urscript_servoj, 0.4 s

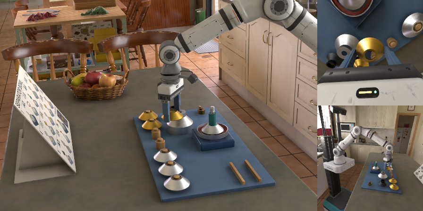R joints -8 43 76 0 61 26, 698 89 1009, 0 0 -100, 31 95 0, 74. Torso joints 537. Base. Camera 490 1556 1646, 16 -91 -38, -99 -15 -5
servoj([-0.1384, 0.7463, 1.3192, -0.0023, 1.0713, 0.4549])
rq_move(83)
set_torso([0.537])
set_base([0.000, 0.000, 0.0000])

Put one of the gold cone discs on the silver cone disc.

servoj([-0.1747, 0.4929, 1.6135, -0.0014, 1.0381, 0.4913])
rq_move(105)
